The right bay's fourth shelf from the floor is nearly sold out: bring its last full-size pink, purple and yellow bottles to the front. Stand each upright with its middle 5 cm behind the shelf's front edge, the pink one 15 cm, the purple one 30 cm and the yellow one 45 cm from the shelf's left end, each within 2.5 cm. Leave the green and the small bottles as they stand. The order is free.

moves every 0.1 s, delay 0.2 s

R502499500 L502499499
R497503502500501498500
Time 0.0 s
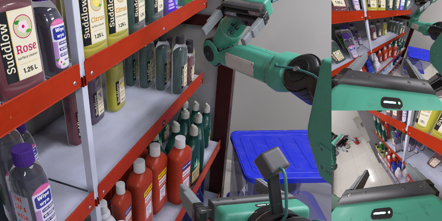C528 R536565463438553442432502573110e551604555 L523591356474529592597511524110e595643277

R489509505501502495500
R479518509502503492500
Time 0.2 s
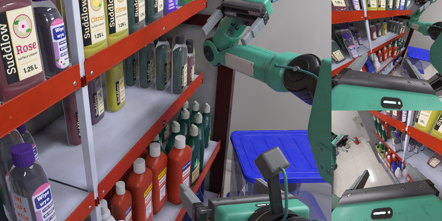C528 R536565463439553442432502573110e551604555 L523591356474529592597511524110e595643277

R470525513502505489500
R465532516502508488500
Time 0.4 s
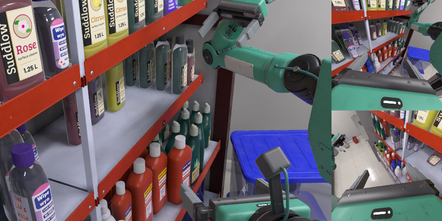C528 R533568464440556443433504574110e550606555 L524591356474529592597511524110e595642277

R464537516502510489500e502534492
R467540516503513491500e515529501 L502499500
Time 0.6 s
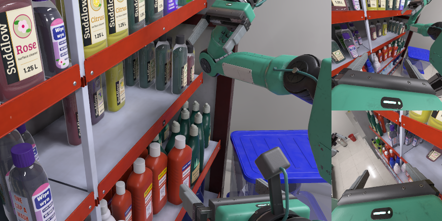C528 R526574467443562446437509577110e548612552 L523591356474529592597511524110e595642277

R468542516503515494500e526522507
R470542516503516496500e526522506 L503499500
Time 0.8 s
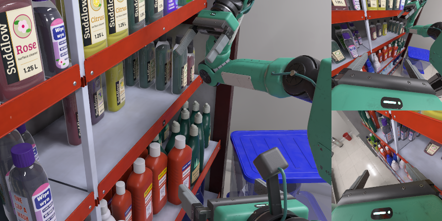C528 R517582470445567451444513582110e547620550 L523591356474529592597510524110e595642277

R470544515503517498500e522523502
R470543514503518500500e524517504
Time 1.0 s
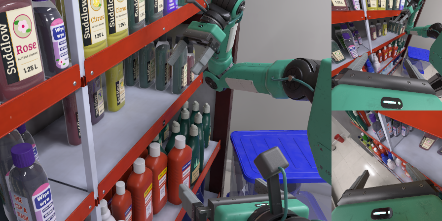C528 R510592474443571459454513588110e552625551 L523591356474529592597511524110e595642277

R470544513504519502500e523514504
R472541514504519503500e519513502
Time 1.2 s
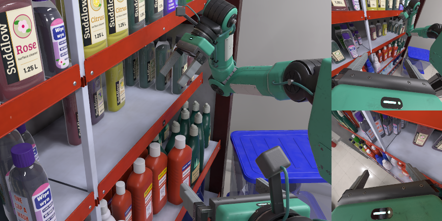C528 R504601477439572467465512593110e557630552 L524591356474529592597511524110e595642277

R473540514504519505500e515512500
R472538513503519506500e512507501
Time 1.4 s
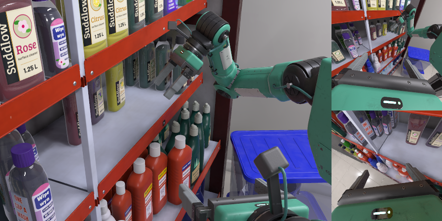C528 R497610480435573478478509597110e562634552 L523591356474529592597510524110e595642277

R471536513503518506500
R469534513504518507500
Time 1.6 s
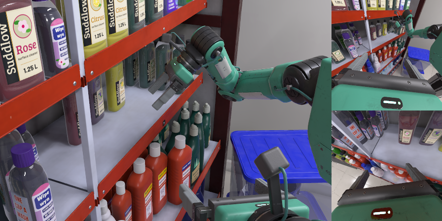C528 R491619483430571489491507599110e565637552 L523591356474529592597511524110e595643277

R467532514504518507500
R464529515504517508500
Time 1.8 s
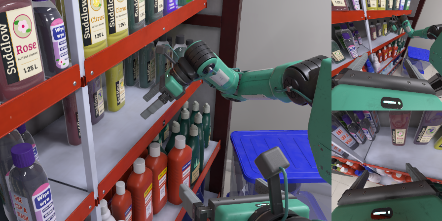C528 R484627486427568500504504600110e567638553 L523591356474529592597511524110e595643277

R459526516504516509500
R456521516503514508500
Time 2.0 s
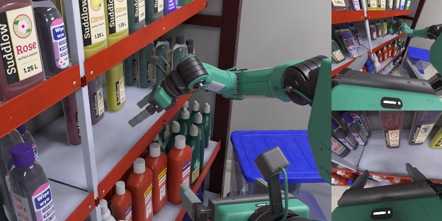C528 R477634489425565511516502599110e567637553 L523591356474529592597511524110e595643277

R454514517503512507500
R456508515502509506500
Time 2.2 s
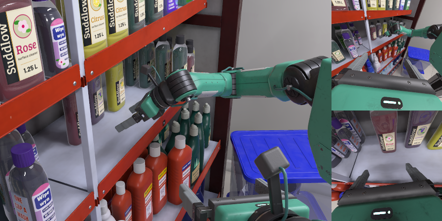C528 R468640492423560522528500596110e564636552 L523591356474529592597511524110e595643277

R462502512502505504500e480501489
R472498509501503503500e484493495
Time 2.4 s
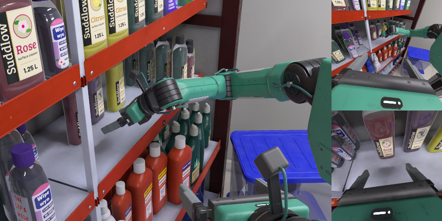C528 R458643496423556529536500593110e559636550 L523591356474529592597511524110e595643277

R482496506e488490499
R490497503e492494499
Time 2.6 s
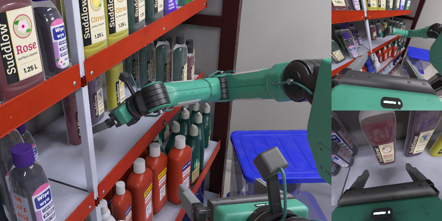C528 R450644498423554533538499592110e555637548 L523591356474529592597510524110e595642277

R497497501500500501500e496498499
R500498500
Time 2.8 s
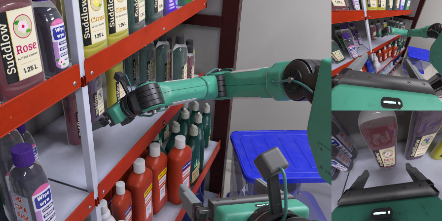C528 R447643499422553533539500592110e553635548 L523591356474529592597511524110e595643277

hold
hold
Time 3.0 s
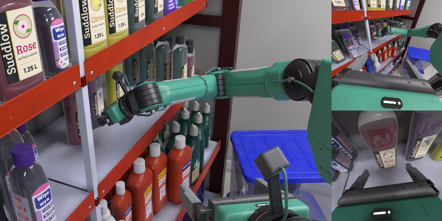C528 R446643500422553533539500592110e552634548 L523591356474529592597511524110e595643277

hold
R502498499
R504497499
hold
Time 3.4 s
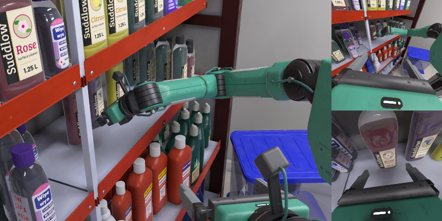C528 R446643500422553533539500592110e552634548 L523591356474529592597511524110e595643277

hold
hold
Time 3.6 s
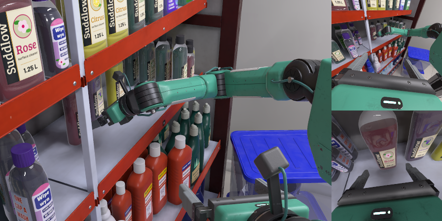C528 R447643500422553533539500592110e552633548 L523591356474529592597511524110e595643277

R494499503500499500500
R486499506
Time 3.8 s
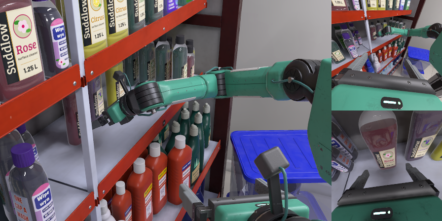C528 R447643500422553533539500592110e552633548 L523591356474529592597511524110e595643277

R480499509500498500500
R477499510500497500500
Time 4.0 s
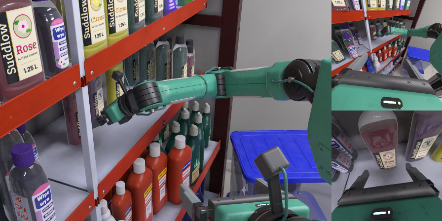C528 R445643500422553533539500592110e552633548 L523591356474529592597511524110e595643277

R476498510
R477498509
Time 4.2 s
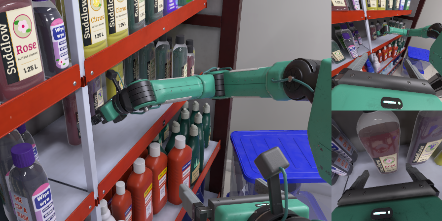C528 R440643502421553531537500593110e551633547 L523591356474529592597511524110e595643277

R480498508
R483498507
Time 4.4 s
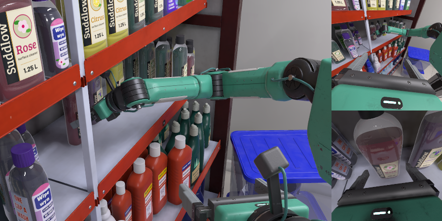C528 R434643505421553531536500593110e549634546 L523591356474529592597511524110e595643277

R488498505
R493498503
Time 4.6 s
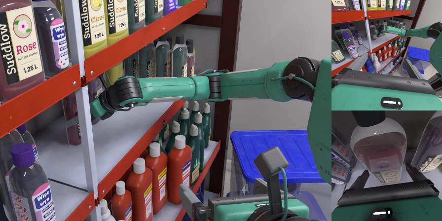C528 R430643506421553531536500593110e547635544 L523591356474529592597510524110e595643277

hold
R500498501
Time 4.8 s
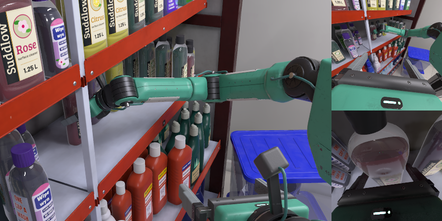C528 R427643507421553530536500593110e546635543 L523591356474529592597511524110e595643277

R501499500501500501473
hold
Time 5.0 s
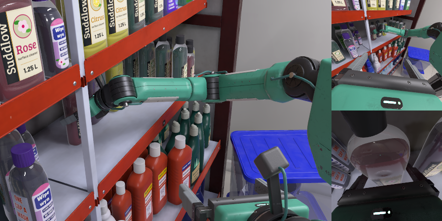C528 R427643508421553530536500593110e545635543 L523591356474529592597511524110e595643277

R502499499500500500500
hold
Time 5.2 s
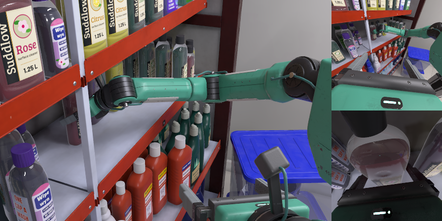C528 R427643508421553531536500593110e545635542 L523591356474529592597511524110e595643277

hold
hold
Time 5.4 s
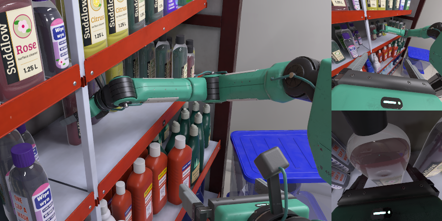C528 R427643508421553531536500593110e545636542 L523591356474529592597511524110e595643277

hold
hold
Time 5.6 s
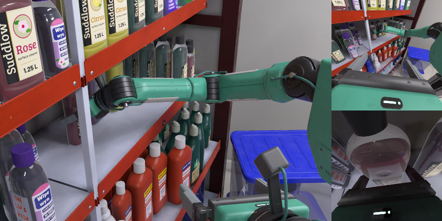C528 R427643508421553531536500593090e545636542 L523591356474529592597511524110e595643277

R502497500
R502495500500500500494
R502491500
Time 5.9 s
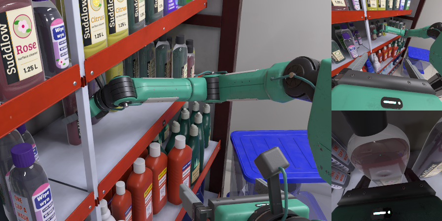C528 R427643508421553531536500593087e545636542 L523591356474529592597511524110e595643277

R502488500
R502487499
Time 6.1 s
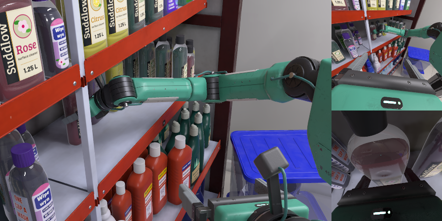C528 R427643508421553530536500593087e545635543 L523591356474529592597510524110e595643277

hold
R503493498
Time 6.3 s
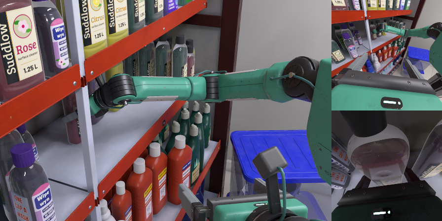C528 R426641508421554531536500593087e545635543 L523591356474529592597510524110e595643277

hold
hold
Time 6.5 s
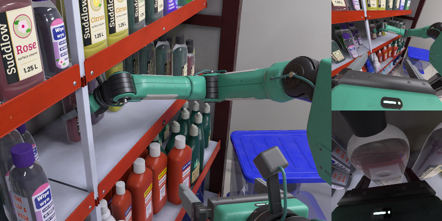C528 R426640508421553531536500593087e544634543 L523591356474529592597511524110e595643277

R511497495
R521497490
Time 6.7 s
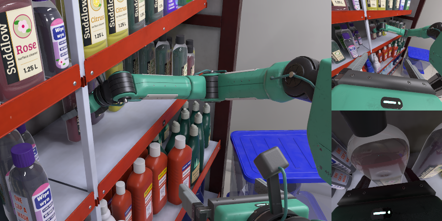C528 R427639508421553531536500593087e544634543 L523591356474529592597510524110e595643277

R530497483
R533496478
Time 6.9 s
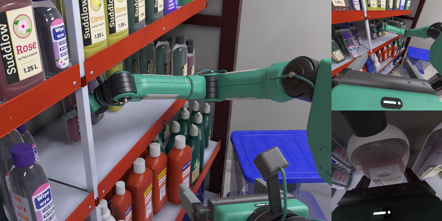C528 R428640507421553531536500593087e545634543 L523591356474529592597510524110e595643277

R532496474500501501500
R529496471500502501500e495507493
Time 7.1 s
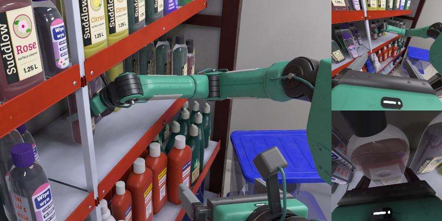C528 R433640504421553530536500593087e547634545 L523591356474529592597510524110e595643277

R526497468e490499494
R525496467500501500500e487490496
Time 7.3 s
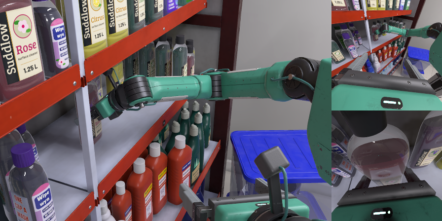C528 R440639499421553531537500593087e548634545 L523591356474529592597511524110e595643277

R526497468500501500500e485486496
R525497470500501500500e484487495
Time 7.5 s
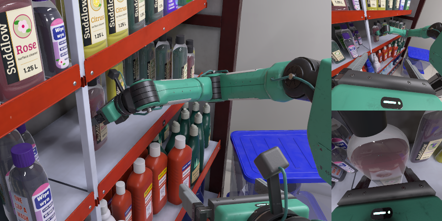C528 R445639493421553532538500593087e546635544 L523591356474529592597510524110e595643277

R520501476e486488495
R514505483e489488497
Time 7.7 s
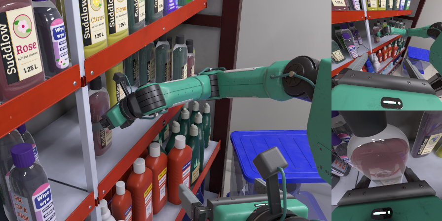C528 R450639486422553533539500592087e544631543 L523591356474529592597510524110e595642277

R508507491e493490499
R504506497e496494499
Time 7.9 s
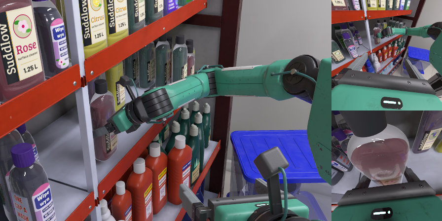C528 R454640481422553533539500592087e541629543 L523591356474529592597510524110e595642277

R502502499e498498499
Re498500498
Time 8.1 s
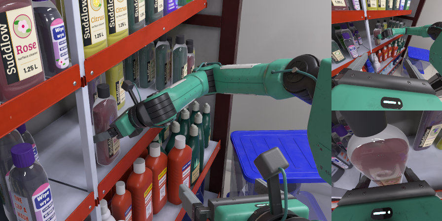C528 R455642479422553533539500592087e540626543 L523591356474529592597510524110e595643277

hold
hold
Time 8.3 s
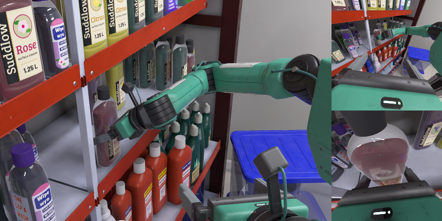C528 R455643479422553533539500592087e540625543 L523591356474529592597511524110e595642277

R502500499500500500523
hold
